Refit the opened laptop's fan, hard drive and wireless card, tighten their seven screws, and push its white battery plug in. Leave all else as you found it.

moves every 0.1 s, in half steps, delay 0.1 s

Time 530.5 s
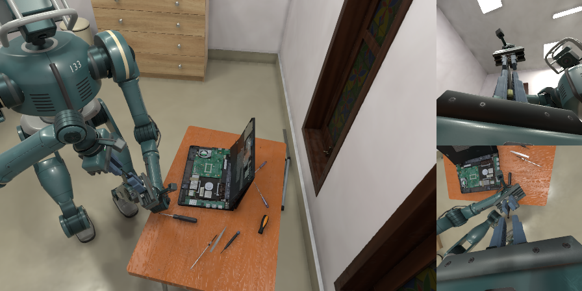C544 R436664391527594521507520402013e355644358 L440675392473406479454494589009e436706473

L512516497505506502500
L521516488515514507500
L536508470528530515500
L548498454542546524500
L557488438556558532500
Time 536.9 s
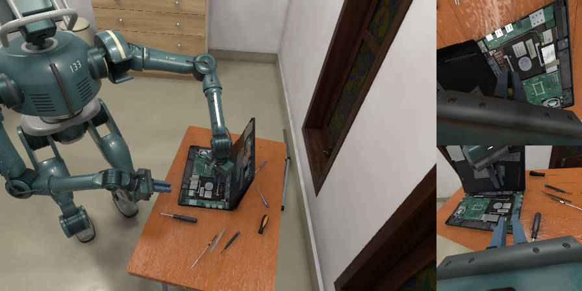C544 R465729425586547523525500403013e342709409 L510741442500600500427500568009e493646503

hold
hold
hold
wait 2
L502502496
L502504490
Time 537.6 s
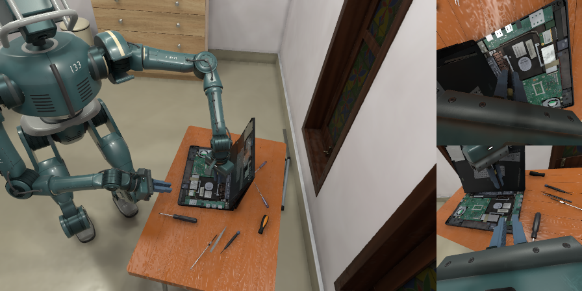C544 R465729425586547522525500403013e342709409 L510741442500600500427500568009e493644502

L503508484
L505508480
L505508485
L503506488
hold
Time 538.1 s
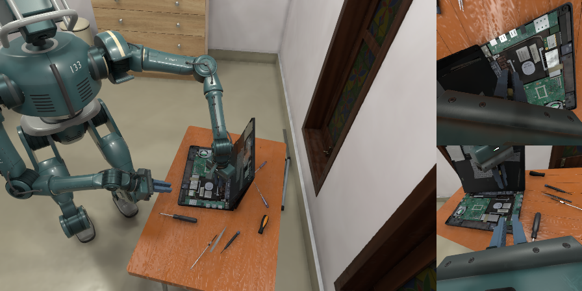C544 R465729425586547522525500403013e342709409 L511743438500600500427500568009e493646498

hold
hold
L501506498
L501512498
L500512500
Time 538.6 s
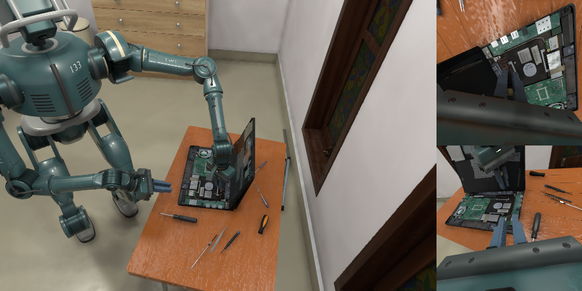C544 R465729425586547523525500403013e342709409 L511744437500600500427500568009e493647497

hold
L500502500
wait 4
L499500502
L497502501
hold
hold
